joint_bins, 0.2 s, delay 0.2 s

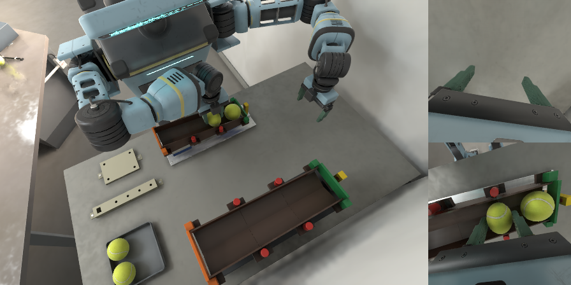R joints 137 1 -98 111 -77 77 108, 328 71 111, 0 1 -100, 1 100 1, 53. L joints 131 72 -97 107 -86 92 126, 470 405 111, -1 0 -100, 100 0 -1, 104. Torso joints 358. Base. Camera 764 -93 794, -44 15 -89, 45 89 -7

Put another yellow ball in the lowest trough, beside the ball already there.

128 128 128 128 128 128 128 118 128 128 128 128 128 128 128 240 128 128 128 128
